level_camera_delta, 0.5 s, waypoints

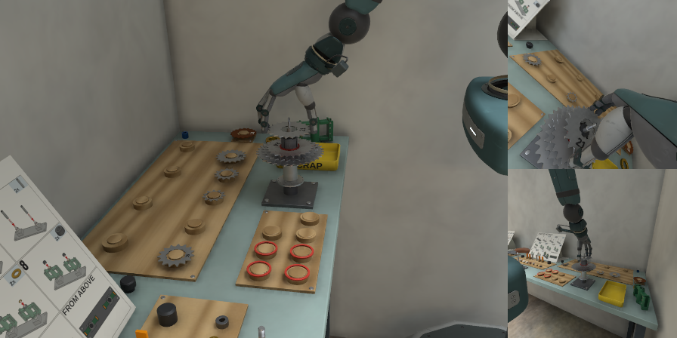R 53 376 964, -1 100 2, -97 -1 23, 85, tips 15 -4 125, 24 97 126, 7 96 125. Base. Camera 533, -2 44 90, 100 5 0

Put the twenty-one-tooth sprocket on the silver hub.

R501511501500500500485t500506501i500497501m500497500 B500500500
